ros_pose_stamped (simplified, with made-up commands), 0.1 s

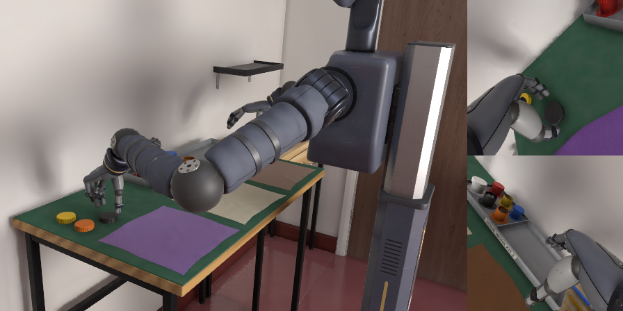R 496 -283 122, 27 12 -96, 87 41 29, 96, tips 15 -12 123, 21 106 124, 4 106 125, -13 107 122, -28 104 102. L 559 345 41, 0 -1 -100, -99 16 0, 58, tips 15 -10 125, 24 -83 126, 7 -84 125, -10 -40 66, -21 -39 59. Base. Camera -226 1129 541, 45 -84 -31, -87 -49 5
right_pose: {position: {x: 0.4961, y: -0.2828, z: 0.1225}, orientation: {x: 0.531, y: 0.835, z: 0.125, w: 0.080}}
right_gripper: {position: 0.0960}
right_thumb: {thumb_x: 0.0149, thumb_y: -0.0121, thumb_z: 0.1231}
right_index: {index_x: 0.0211, index_y: 0.1057, index_z: 0.1242}
right_middle: {middle_x: 0.0040, middle_y: 0.1063, middle_z: 0.1253}
right_ring: {ring_x: -0.0125, ring_y: 0.1067, ring_z: 0.1216}
right_little: {little_x: -0.0281, little_y: 0.1044, little_z: 0.1022}
left_pose: {position: {x: 0.5593, y: 0.3446, z: 0.0409}, orientation: {x: 0.648, y: -0.762, z: 0.002, w: 0.005}}
left_gripper: {position: 0.0583}
left_thumb: {thumb_x: 0.0152, thumb_y: -0.0101, thumb_z: 0.1246}
left_index: {index_x: 0.0239, index_y: -0.0832, index_z: 0.1258}
left_middle: {middle_x: 0.0066, middle_y: -0.0836, middle_z: 0.1255}
left_ring: {ring_x: -0.0096, ring_y: -0.0401, ring_z: 0.0657}
left_little: {little_x: -0.0215, little_y: -0.0394, little_z: 0.0591}
base: {forward: 0.0000, left: 0.0000, turn_left: 0.000}

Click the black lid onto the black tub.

right_pose: {position: {x: 0.4963, y: -0.2832, z: 0.1222}, orientation: {x: 0.531, y: 0.835, z: 0.125, w: 0.079}}
right_thumb: {thumb_x: 0.0149, thumb_y: -0.0120, thumb_z: 0.1231}
left_pose: {position: {x: 0.5591, y: 0.3466, z: 0.0237}, orientation: {x: 0.648, y: -0.762, z: 0.002, w: 0.004}}
left_gripper: {position: 0.0585}
left_thumb: {thumb_x: 0.0152, thumb_y: -0.0103, thumb_z: 0.1246}
left_index: {index_x: 0.0239, index_y: -0.0838, index_z: 0.1258}
left_ring: {ring_x: -0.0097, ring_y: -0.0401, ring_z: 0.0653}
left_little: {little_x: -0.0208, little_y: -0.0394, little_z: 0.0585}
